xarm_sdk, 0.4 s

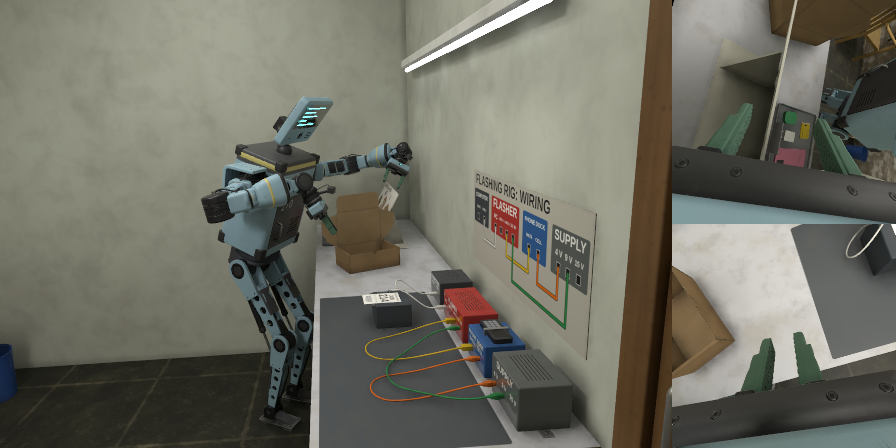R 448 -301 230, 46 19 -87, 36 -93 -1, 23. L 424 461 288, -12 -69 -71, -77 -39 51, 70. Base. Camera 1192 -1833 647, -42 88 -23, 91 42 -6
right.set_servo_cartesian([447.8, -301.4, 229.5, -179.4, -30.0, 20.9])
right.set_gripper_position(177)
left.set_servo_cartesian([424.3, 461.2, 288.5, 144.7, -29.0, -44.6])
left.set_gripper_position(542)
base.move(0.0, 0.0, 0.0)

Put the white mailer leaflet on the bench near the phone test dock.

right.set_servo_cartesian([447.9, -301.4, 229.7, -179.5, -30.0, 20.9])
left.set_servo_cartesian([415.9, 456.6, 260.9, 144.7, -28.9, -44.5])
left.set_gripper_position(312)
base.move(0.0, -0.1, 0.0)
